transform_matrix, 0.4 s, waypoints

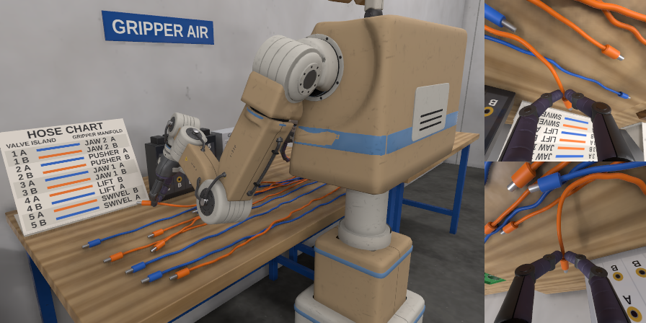R 469 -282 67, 38 -23 -90, 51 86 0, 2, tips 0 -12 147, 0 6 148. L 469 317 65, 37 23 -90, -52 85 0, 2, tips 0 7 147, 0 -11 148. Base. Camera -348 742 416, 70 -66 -27, -69 -72 -3
right matrix: -0.772 0.513 0.376 0.469 0.460 0.859 -0.226 -0.282 -0.439 -0.002 -0.899 0.067; gripper: 0.002; thumb: 0.000 -0.012 0.147; index: 0.000 0.006 0.148
left matrix: -0.769 -0.521 0.370 0.469 -0.468 0.853 0.230 0.317 -0.436 0.004 -0.900 0.065; gripper: 0.002; thumb: 0.000 0.007 0.147; index: 0.000 -0.011 0.148
base: 0.000 0.000 0.000

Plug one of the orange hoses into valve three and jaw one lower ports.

right matrix: -0.772 0.513 0.376 0.469 0.460 0.859 -0.226 -0.281 -0.439 -0.001 -0.898 0.067; gripper: 0.000; thumb: 0.000 -0.004 0.144; index: 0.000 -0.006 0.143
left matrix: -0.769 -0.521 0.371 0.469 -0.467 0.854 0.230 0.317 -0.436 0.003 -0.900 0.065; gripper: 0.000; thumb: 0.000 -0.001 0.143; index: 0.000 0.002 0.143
base: 0.001 0.008 0.000
